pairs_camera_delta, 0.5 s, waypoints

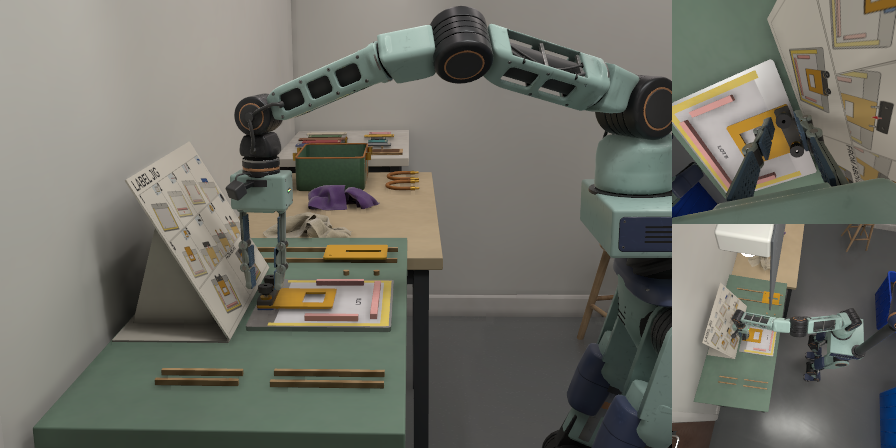R -124 90 1594, 1 97 23, -98 -3 19, 37. Base. Camera 514, -2 -97 -23

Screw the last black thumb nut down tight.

position x=+0 y=+4 z=+1 rotation rx=-0.5 ry=-30.8 rz=-7.0 | base forward=+0 left=+0 turn_left=+0.0
